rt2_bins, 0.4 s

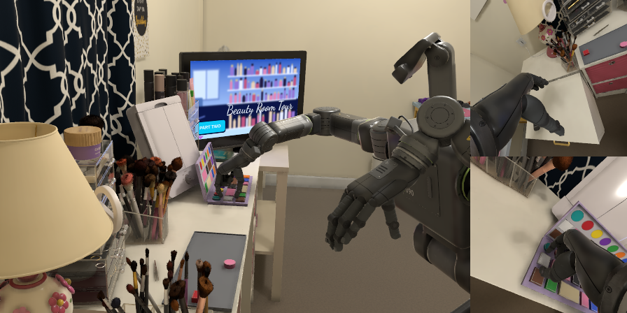R 500 -437 31, 0 0 -100, 94 -34 0, 21, tips 15 22 124, 15 71 125, 6 44 71, -9 40 63, -22 39 57. L 444 306 228, 0 0 -100, -100 0 0, 96, tips 15 12 123, 21 -106 124, 4 -106 125, -13 -107 122, -28 -104 102. Camera 837 956 568, -24 -93 -28, -97 24 3

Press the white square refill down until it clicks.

0 127 128 134 129 129 128 198 128 128 128 128 128 128 128 128 128 128 128 128 128 128 128 128 128 128 128 128 128 0 128 128 128 128 128 128 128 128 128 128 128 128 128 128 128
